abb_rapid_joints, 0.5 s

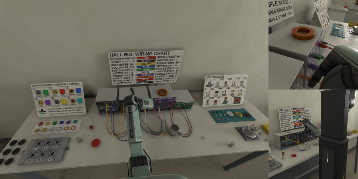R joints -93 27 90 -38 -91 94, 170 663 143, -1 47 -88, 100 0 -1, 2, tips 20 41 147, 22 69 150, 8 54 76, -13 52 67. Torso joints 703. Base. Head 86 42. Camera 36 85 840, 5 74 -67, 100 -7 0
MoveAbsJ [-93.4,26.6,89.9,-38.2,-90.7,93.5], vmax, fine, tool0;
g_MoveTo 1.8;
Set_thumb [19.5,40.5,147.3];
Set_index [21.6,68.9,149.8];
Set_middle [8.4,53.9,76.0];
Set_ring [-13.3,52.0,67.3];
Set_torso [702.7];
Set_base [0.0,0.0,0.0];
Set_head [85.9,41.9];

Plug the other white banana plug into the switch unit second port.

MoveAbsJ [-94.2,17.7,112.5,-39.5,-102.0,85.3], vmax, fine, tool0;
g_MoveTo 24.3;
Set_thumb [19.4,25.7,148.8];
Set_index [19.9,85.1,150.0];
Set_middle [8.4,53.3,85.0];
Set_ring [-13.3,49.5,77.7];
